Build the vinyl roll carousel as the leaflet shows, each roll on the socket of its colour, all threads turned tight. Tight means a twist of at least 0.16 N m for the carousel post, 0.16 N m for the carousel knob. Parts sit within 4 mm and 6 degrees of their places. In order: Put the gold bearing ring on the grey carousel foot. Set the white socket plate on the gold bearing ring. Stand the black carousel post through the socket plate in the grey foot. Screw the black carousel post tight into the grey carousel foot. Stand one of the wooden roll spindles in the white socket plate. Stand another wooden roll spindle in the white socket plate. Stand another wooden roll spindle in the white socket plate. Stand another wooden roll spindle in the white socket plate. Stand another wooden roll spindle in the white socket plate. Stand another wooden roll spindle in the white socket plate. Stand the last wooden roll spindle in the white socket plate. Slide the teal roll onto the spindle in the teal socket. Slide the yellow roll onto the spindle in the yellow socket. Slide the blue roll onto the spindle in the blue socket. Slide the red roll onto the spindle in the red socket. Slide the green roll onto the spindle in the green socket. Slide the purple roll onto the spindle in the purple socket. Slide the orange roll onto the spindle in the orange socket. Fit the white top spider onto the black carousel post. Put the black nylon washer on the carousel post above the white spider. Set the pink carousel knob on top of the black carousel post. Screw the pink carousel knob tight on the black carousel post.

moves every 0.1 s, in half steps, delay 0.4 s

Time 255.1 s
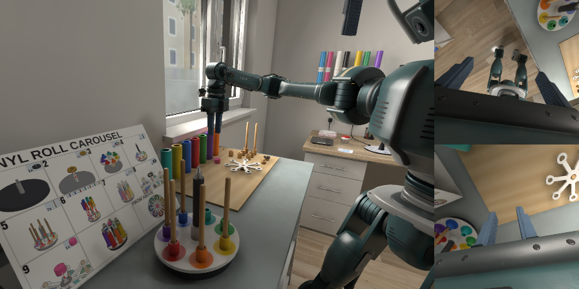C517 R500553456499600500559500581034e562511498 L552486326500600500468500595110e617448293

R548506597500524500500
R551506599501524497500
R551506599501526497500e566504517
R552504596500526500500e564504513
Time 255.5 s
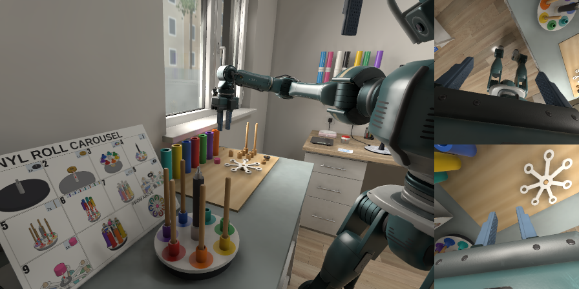C517 R510554478499600501573500568034e579512507 L552486326500600500468500595110e617448293

R554504595500526500500e563504509
R556506595502526499500e558500507
R556506597502526499500e553502504
R557504594500526500500e547504500
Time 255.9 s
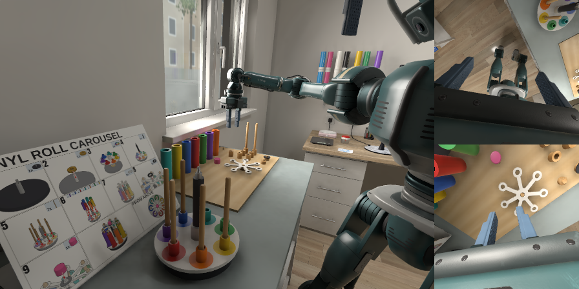C517 R522556502500600500586500551034e598512512 L552486326500600500468500595110e617448293

R559506593500526500500e542504500
R561506591500526500500e538500499
R562506588502526499500e533498497
R562504582502524499500e528500496
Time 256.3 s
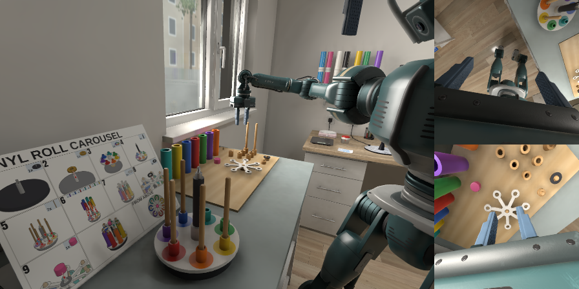C517 R534557522500600500594500533034e609512513 L552486326500600500468500595110e617448293

R555504569500520500500e523500498
R542504553500516500500e515498499
R529502534502510499500e508500499
R514500516502506499500
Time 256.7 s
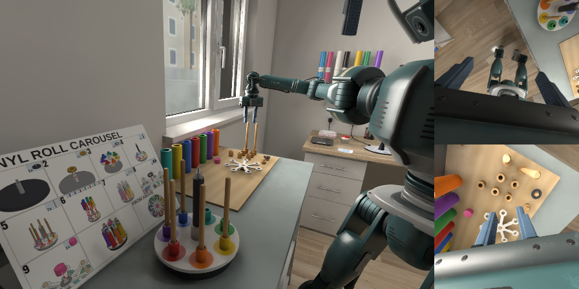C517 R547558542500600500599500514034e616513512 L552486326500600500468500595110e617448293

hold
hold
hold
R501516497
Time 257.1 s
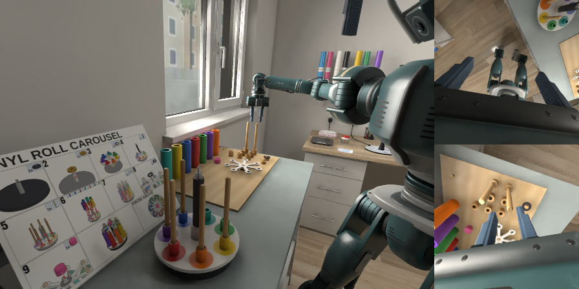C517 R555559552500600500600500504034e619513512 L552486326500600500468500595110e617448293

R501534496
R501546497
R499550498
R499546498
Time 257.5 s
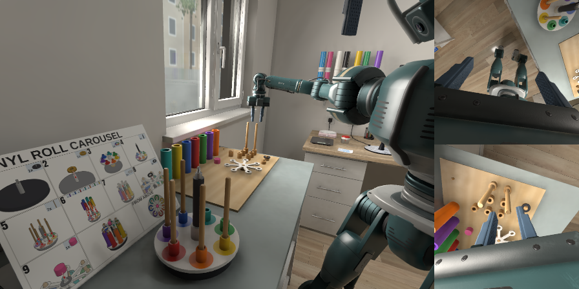C517 R555559552500600500600500503034e619513512 L552486326500600500468500595110e617448293

R499534498500498500500
R500518500
hold
hold
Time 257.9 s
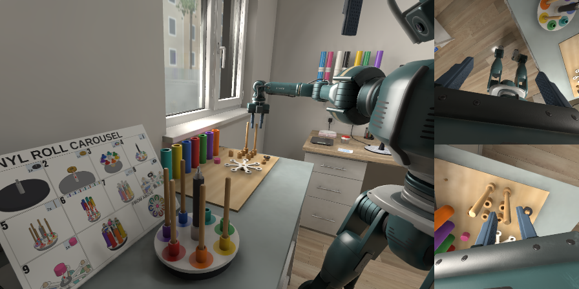C517 R555569551501600500600499503034e620514512 L552486326500600500468500595110e617448293

R500498500500500500466
hold
hold
hold
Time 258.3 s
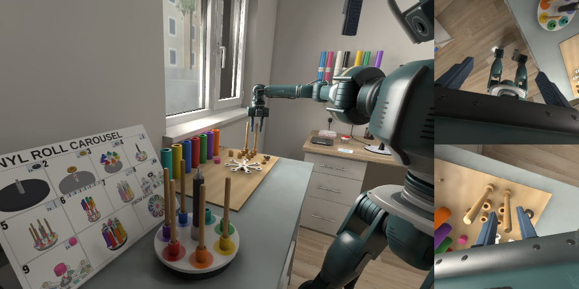C517 R555572551501600500600499504034e620514512 L552486326500600500468500595110e617448293

hold
hold
hold
hold
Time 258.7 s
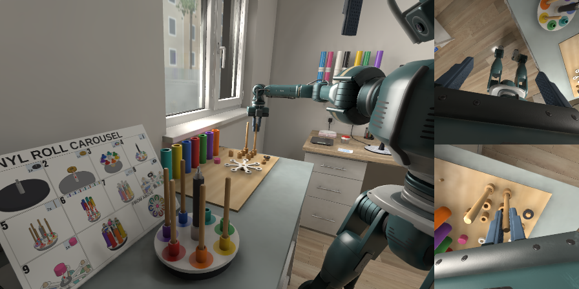C517 R555572551501600500600499504011e620514512 L552486326500600500468500595110e617448293

R500488500
R500476500e500502500
R500462500
R497456497
R484454485500496500500
R468458469500488500500
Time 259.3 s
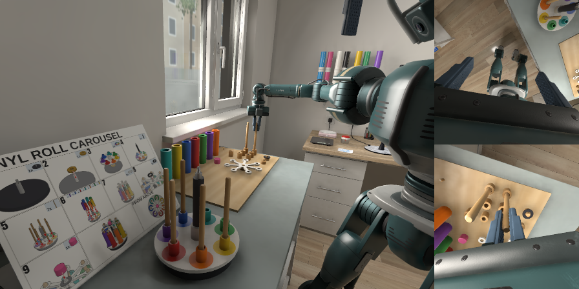C517 R555570551501600500600499504011e620514512 L552486326500600500468500595110e617448293

R449466448500482500500e473500501
R437476431500476500500
R431482421500474500500
R433488416499474498500
